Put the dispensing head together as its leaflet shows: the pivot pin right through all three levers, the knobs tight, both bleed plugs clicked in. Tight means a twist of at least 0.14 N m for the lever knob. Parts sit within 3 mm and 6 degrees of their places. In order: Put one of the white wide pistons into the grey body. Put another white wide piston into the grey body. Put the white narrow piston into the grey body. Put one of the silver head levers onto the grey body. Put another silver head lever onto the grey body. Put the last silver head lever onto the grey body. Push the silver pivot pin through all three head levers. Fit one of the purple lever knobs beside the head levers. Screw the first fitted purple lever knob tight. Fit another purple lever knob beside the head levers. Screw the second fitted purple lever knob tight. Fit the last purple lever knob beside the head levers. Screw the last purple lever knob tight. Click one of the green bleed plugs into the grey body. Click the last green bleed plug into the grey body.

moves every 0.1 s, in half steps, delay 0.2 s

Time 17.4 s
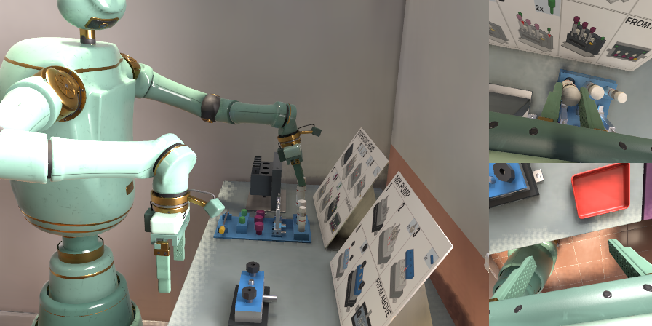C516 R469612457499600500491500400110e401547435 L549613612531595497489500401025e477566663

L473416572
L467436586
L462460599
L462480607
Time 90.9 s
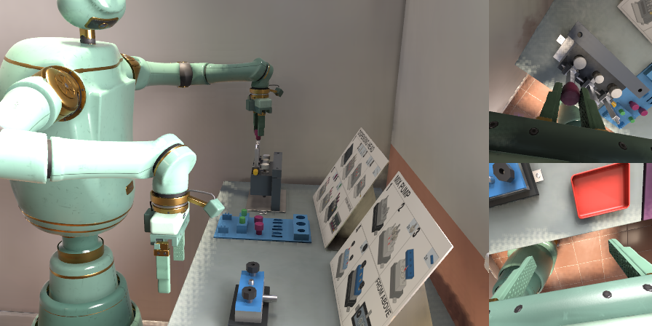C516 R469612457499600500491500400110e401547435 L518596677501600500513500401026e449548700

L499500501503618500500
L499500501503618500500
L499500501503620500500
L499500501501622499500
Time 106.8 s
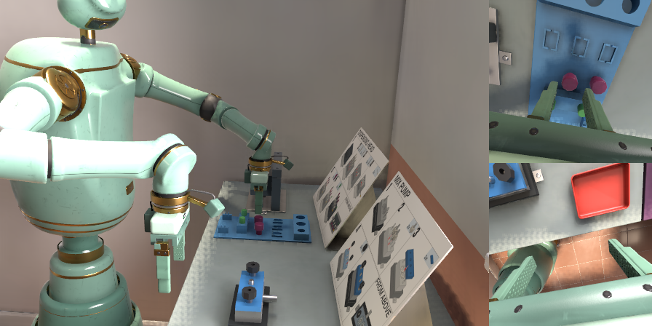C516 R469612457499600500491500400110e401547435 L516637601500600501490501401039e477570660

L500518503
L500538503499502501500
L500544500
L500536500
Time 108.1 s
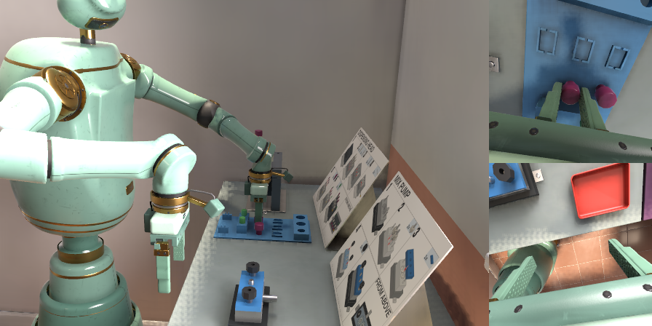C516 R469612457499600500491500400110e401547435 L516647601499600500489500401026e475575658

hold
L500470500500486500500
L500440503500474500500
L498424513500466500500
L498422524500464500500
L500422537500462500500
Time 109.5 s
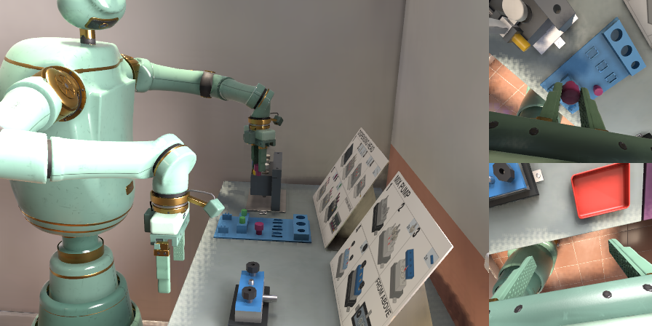C516 R469612457499600500491500400110e401547435 L515606620500600500556500417026e472548679

L498442558500460500500
L498454564500460503500
L499464568500462503500
L501476575500462500500
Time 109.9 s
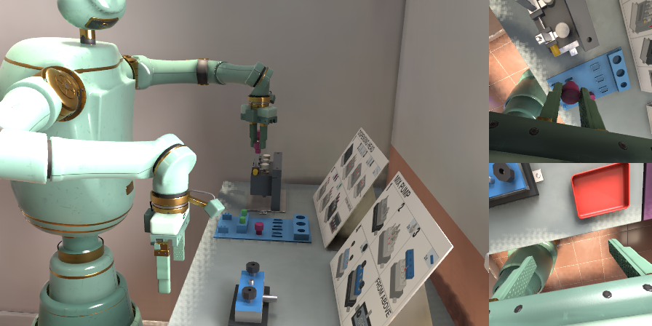C516 R469612457499600500491500400110e401547435 L515593631501600500578500437026e466540687

L501488581501462499500
L501494586500462500500
L502500585501462501500
L502508574501466501500
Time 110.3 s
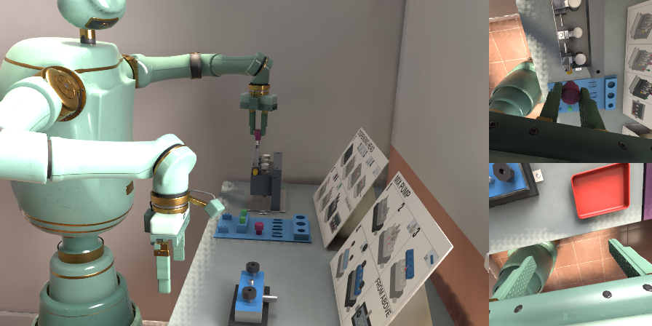C516 R469612457499600500491500400110e401547435 L516588648500600500592500462026e458538694

L501514555501472499500
L500512531501482499500
hold
hold
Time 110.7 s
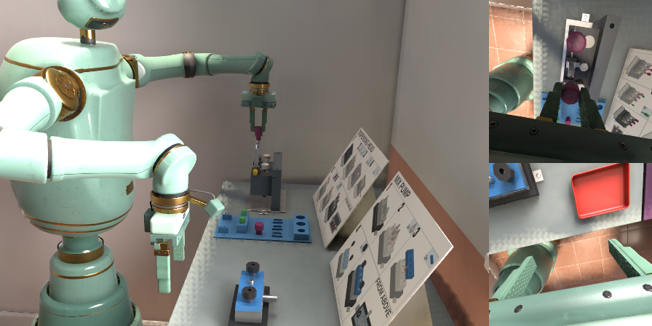C516 R469612457499600500491500400110e401547435 L516591662500600500599500485026e453539698

hold
hold
L500508500
L500516500497500500500
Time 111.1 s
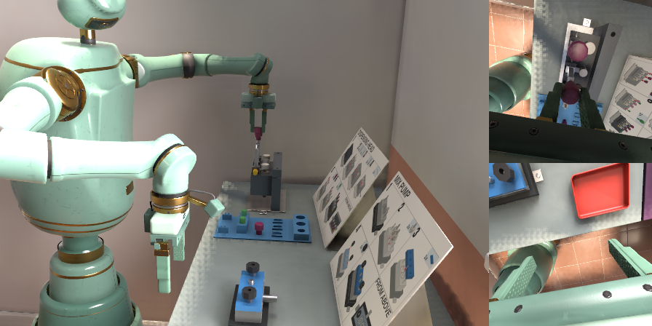C516 R469612457499600500491500400110e401547435 L516591663500600501599500486026e453539698

L500518500
L500516500
L500514500
L500510500
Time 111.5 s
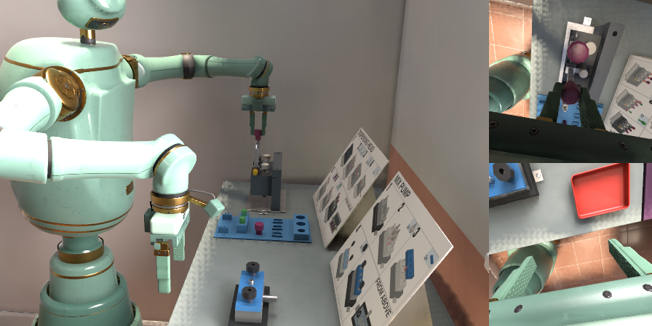C516 R469612457499600500491500400110e401547435 L516594663500600499599500486026e453540698

L500506500
hold
hold
L499502501500550500500
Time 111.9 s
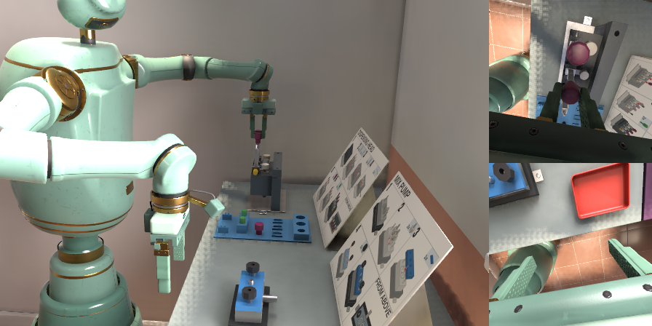C516 R469612457499600500491500400110e401547435 L517596663500600499599500486026e453541698

L499502501500600500500
L499502499501618499500
L499502499501620499500
L499502501500622500500
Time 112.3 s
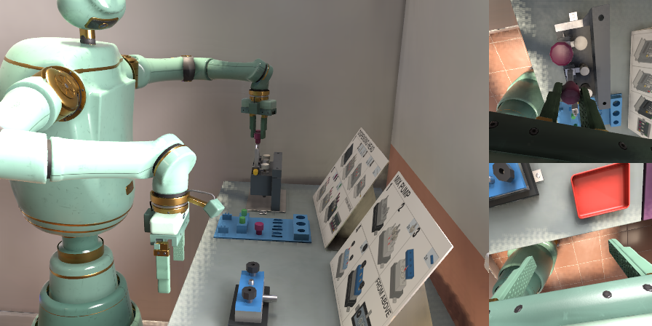C516 R469612457499600500491500400110e401547435 L516596663500600500575500434026e453542698

L499502501500622500500
L500502500500622500500
L500502500503620500500
L500502500501620499500
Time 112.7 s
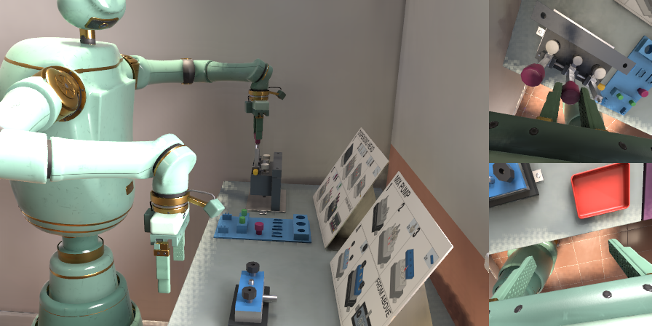C516 R469612457499600500491500400110e401547435 L516596663500600500494500400026e453545698

L499502501500620500500
L499502501500620500500
L500502500501622499500
L500502500501620499500
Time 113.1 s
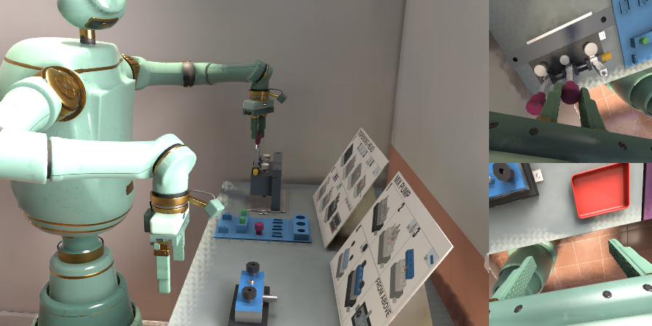C516 R469612457499600500491500400110e401547435 L516596663500600500419499442026e453547697

L499502501501620499500
L499502501501622499500
L500502500500620500500
L501502501500620500500
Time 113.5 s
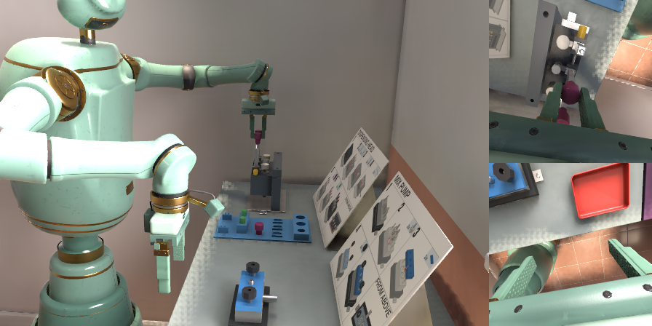C516 R469612457499600500491500400110e401547435 L516596662500600500404500527026e453550697

L500502500500622500500
L500502500501620499500
L500502500500620497500
L499502501499620499500
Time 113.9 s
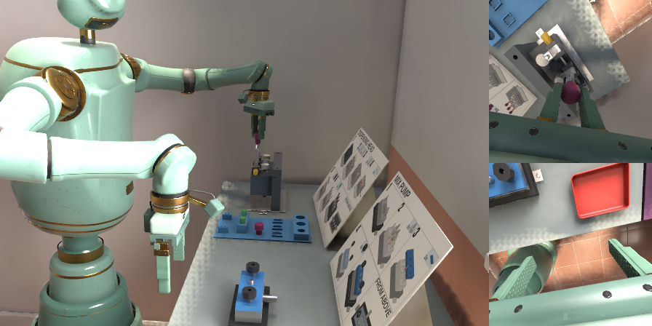C516 R469612457499600500491500400110e401547435 L516596662500600500461500592026e454554696

L500502500500620500500
L500502500500620500500e504526490
L500502500500614500500
L499502501500572500500
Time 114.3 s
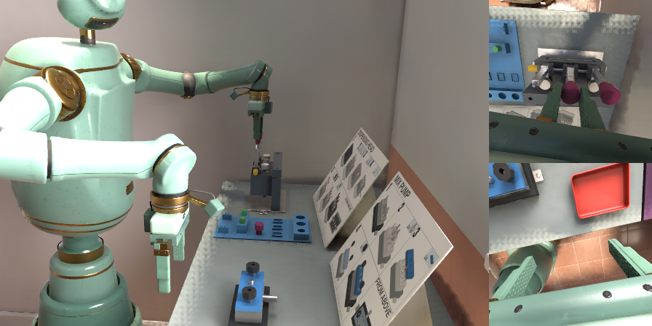C516 R469612457499600500491500400110e401547435 L517596663500600500548500588026e454558695

L499502501500518500511
L500502500500454500500
L500500500500406500500
L499498501500386500500
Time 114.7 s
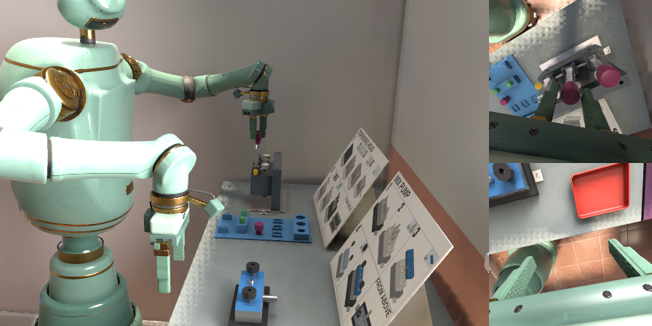C516 R469612457499600500491500400110e401547435 L517596663500600500562500579037e454559695

L497498500500382500500
L500498500500382500500
L500498500500384500500
L500500500500384500500
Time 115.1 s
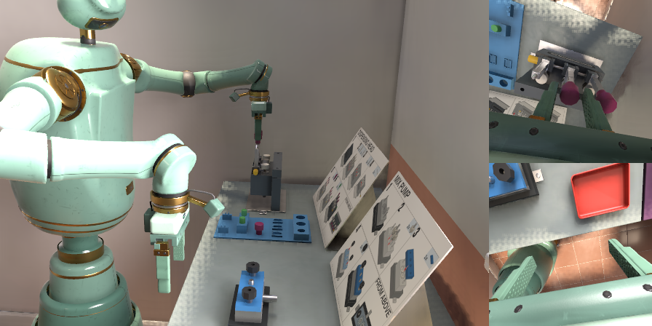C516 R469612457499600500491500400110e401547435 L516596663500600500480500598037e453554696

L500500500499382499500
L499498501500382500500
L497498500499382501500
L499498499500384500500
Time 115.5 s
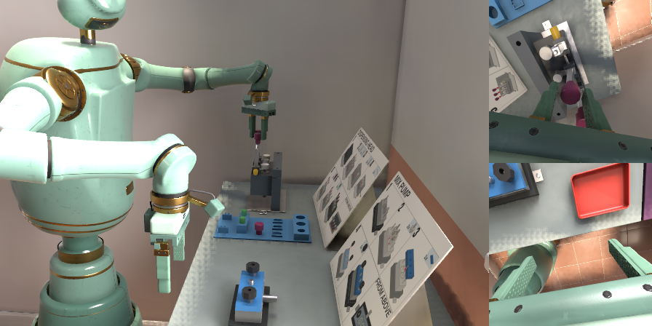C516 R469612457499600500491500400110e401547435 L516596663500600501411500546037e453551697

L500500500500384500500
L500500500500384500500
L499500501500382500500
L499498501500382500500
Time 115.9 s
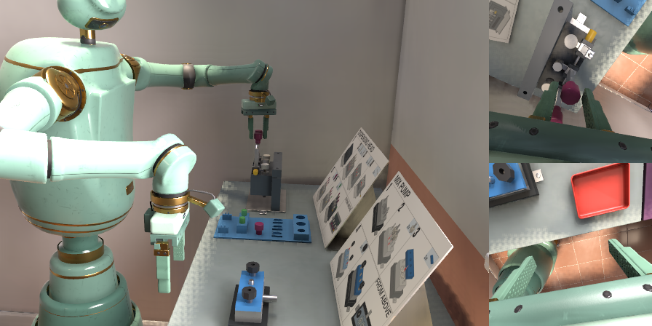C516 R469612457499600500491500400110e401547435 L516596663500600501408500462037e453548697

L500498500499382501500
L499498499497382500500
L499500499500382500500
L500500500500384500500
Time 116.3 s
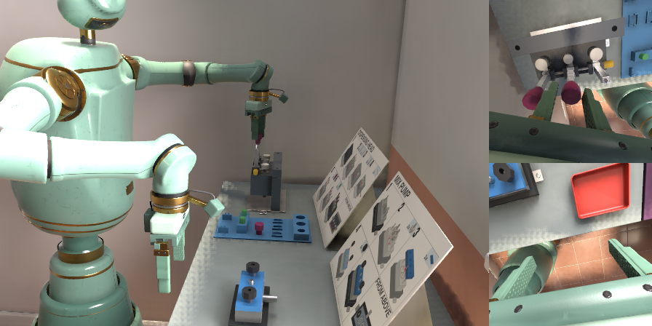C516 R469612457499600500491500400110e401547435 L516596663500600500472500404037e453545698

L500498500500382500500
L500498500500382500500
L499500499499392499500
L497500500499432499500
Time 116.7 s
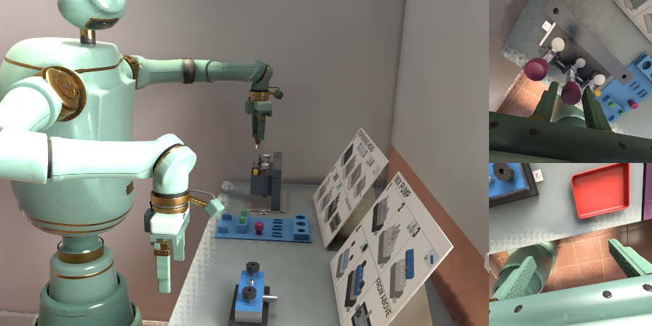C516 R469612457499600500491500400110e401547435 L517596663500600500556501417037e453543698

L499498501500476500500
hold
hold
L499500499500500500463
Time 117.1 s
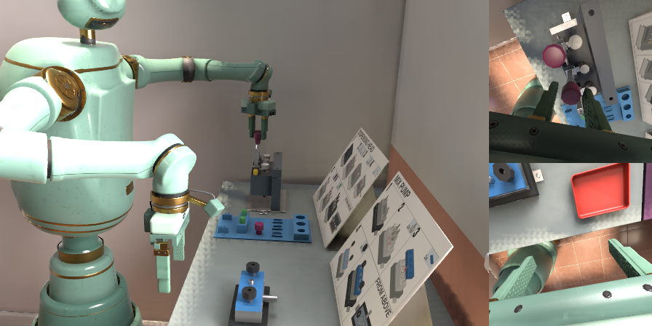C516 R469612457499600500491500400110e401547435 L516596663500600500578500438037e453542698

hold
hold
hold
L500498500499508501500
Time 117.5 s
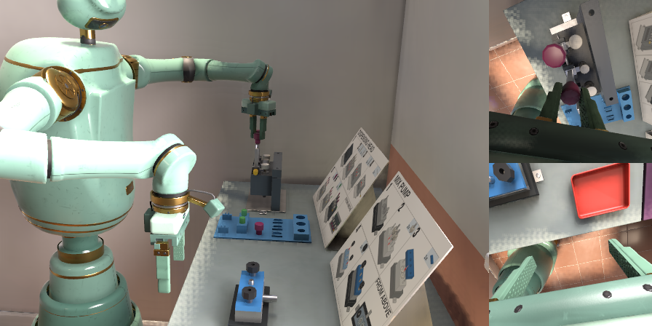C516 R469612457499600500491500400110e401547435 L516596663500600500578500438026e453542698

L500498500500550500500
L500500500500596500500
L500500500500616500500
L500498500500618500500
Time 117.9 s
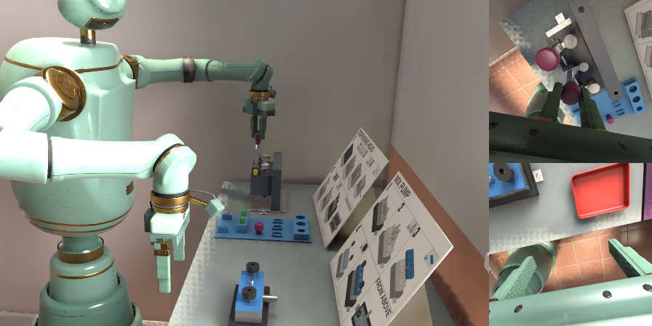C516 R469612457499600500491500400110e401547435 L516596663500600500551501414026e453544698

L497498500500618500500
L497500500500620500500
L499500501500620500500
L500500500500620500500
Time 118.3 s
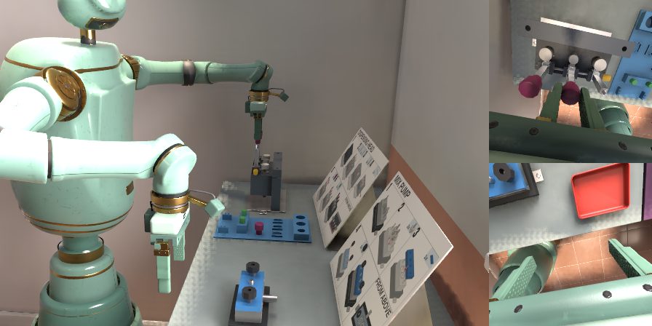C516 R469612457499600500491500400110e401547435 L516596663500600500465500406026e453546698

L500500500500618500500
L500500500500620500500
L499500501500620500500
L499500501501620499500
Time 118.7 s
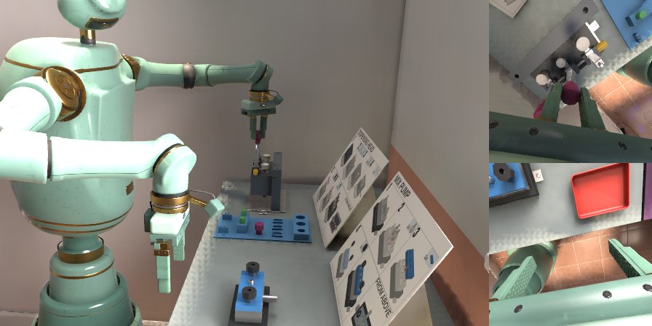C516 R469612457499600500491500400110e401547435 L517596663499600500405499469026e453549697

L499500501501620499500
L499500501501620499500
L500500500501618499500
L500500500501618499500
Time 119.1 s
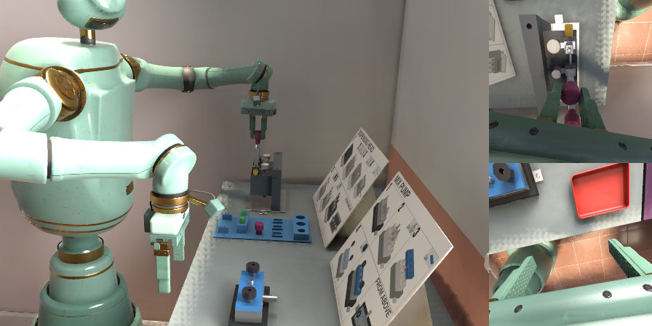C516 R469612457499600500491500400110e401547435 L516596662500600500417500556026e453552697

L501500501500618500500
L500500503500620500500
L499500501501620499500
L499500501501620499500
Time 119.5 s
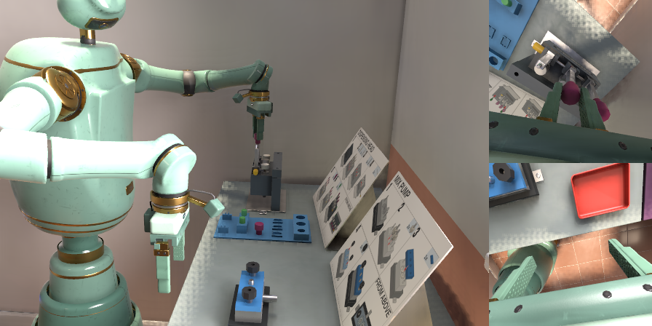C516 R469612457499600500491500400110e401547435 L516596663499600499491501600026e454555696

L500500500501618499500
L500500500501612499500
L499500501500570500500
L499500501500516500510
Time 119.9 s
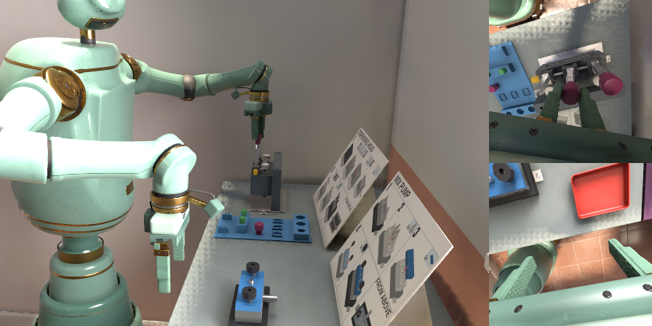C516 R469612457499600500491500400110e401547435 L516597662500600500571500571026e454559694

L500500500500454500500
L500498500500408500500
L500498500500386500500
L500498500500382500500
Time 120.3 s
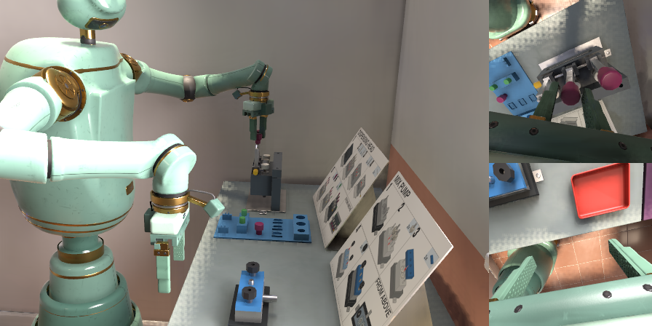C516 R469612457499600500491500400110e401547435 L516597663500600500552500586036e454558695

L499498501500384500500
L499500501500384500500
L500500500500382500500
L500498500500382500500
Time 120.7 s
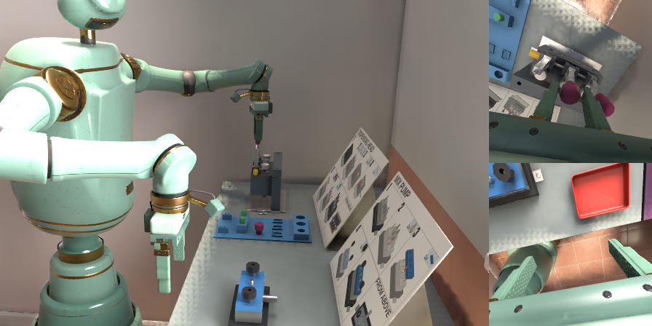C516 R469612457499600500491500400110e401547435 L516597663500600500467500595036e453554696

L499498499500384500500
L497500500500384500500
L500500500500382500500
L500498500500382500500
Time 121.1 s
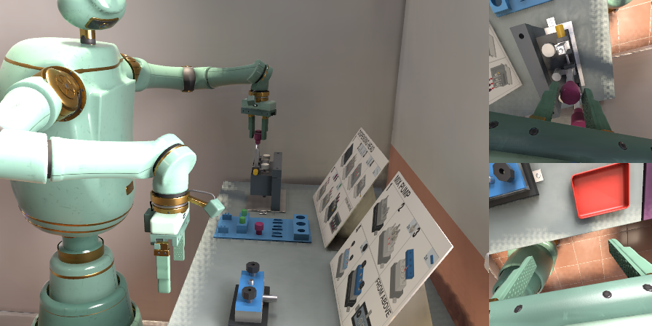C516 R469612457499600500491500400110e401547435 L516597663500600500406500535036e453550697

L500498500500384500500
L499498501499384501500
L499500501497382500500
L497500500500384500500
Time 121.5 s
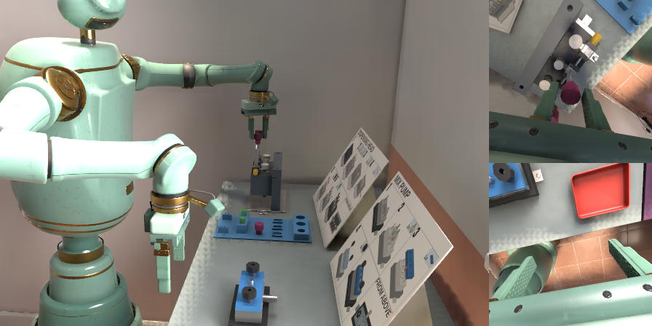C516 R469612457499600500491500400110e401547435 L517596663500600500414500449036e453547697

L499498499500384500500
L501498499500382500500
L500500500500382500500
L499500499499384501500
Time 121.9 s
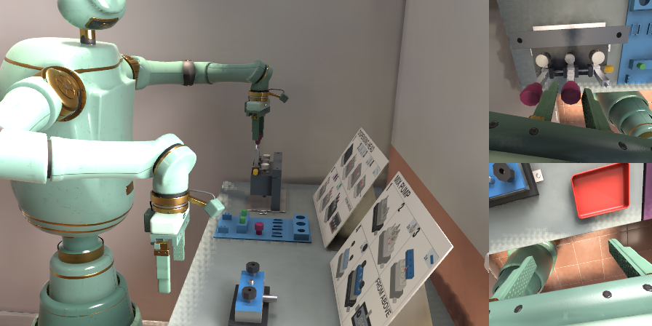C516 R469612457499600500491500400110e401547435 L516597663500600500484500401036e453545698

L500498500499384499500
L499498501500392500500
L497498500500432500500
hold
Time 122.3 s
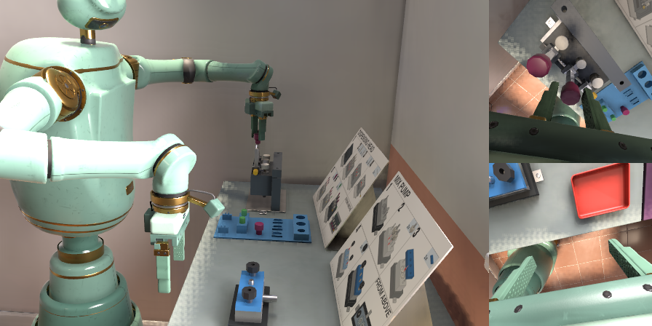C516 R469612457499600500491500400110e401547435 L516597663500600500564500423036e453543698

L500500500
L500500500500500500500
hold
hold
L499498501500500500464
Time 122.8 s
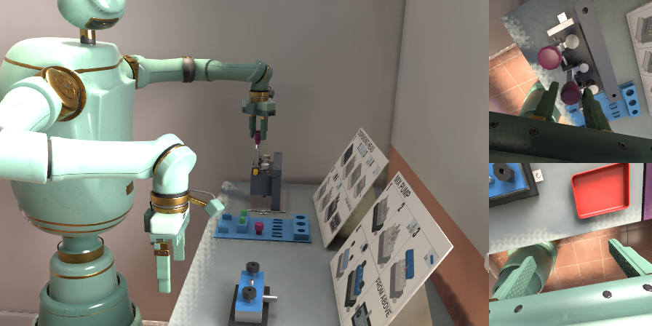C516 R469612457499600500491500400110e401547435 L516597663500600500572500431036e453543698

hold
hold
L500500500
L500500500500508500500
L500500500500550500500
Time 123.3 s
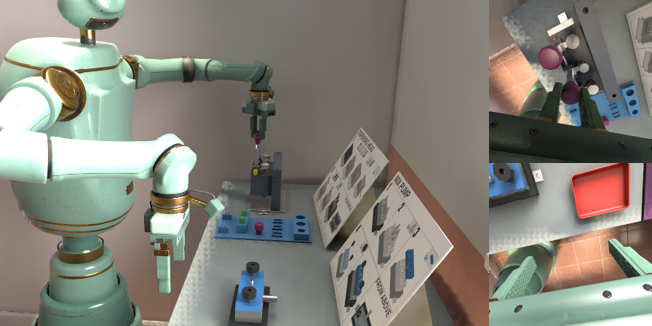C516 R469612457499600500491500400110e401547435 L516596663500600500572500431026e453543698

L500500500500594500500
L500500500500614500500
L499500499500620500500
L497500500500620500500
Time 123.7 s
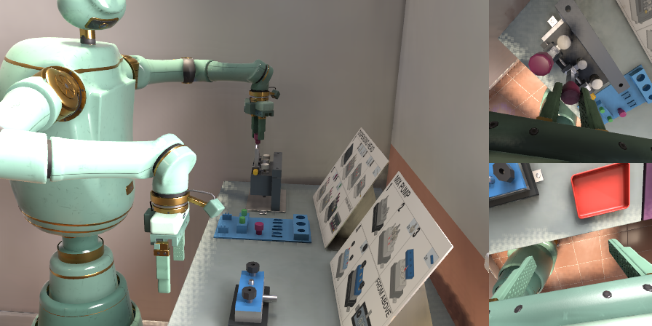C516 R469612457499600500491500400110e401547435 L516597663500600500533500406026e453544698

L499500501500618500500
L499500501500618500500
L500500500500620500500
L500500500500620500500
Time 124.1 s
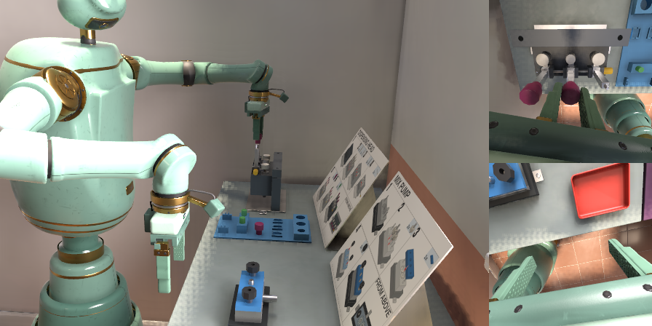C516 R469612457499600500491500400110e401547435 L516597663500600500447500415026e453547698

L499500501501620499500
L499500501501620499500
L499500501501618499500
L499500501500618500500
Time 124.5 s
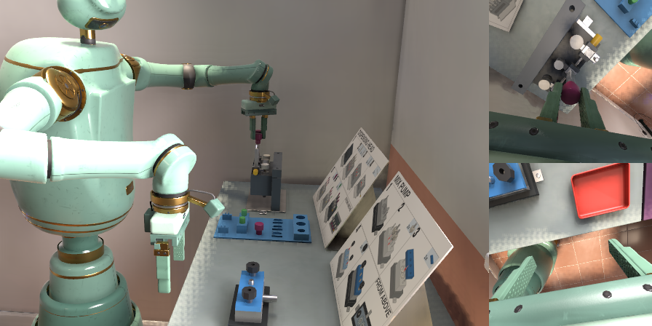C516 R469612457499600500491500400110e401547435 L516597663500600500401500489026e453550697

L500500500501620499500
L500500500501620499500
L500500500501618499500
L499500501500618500500
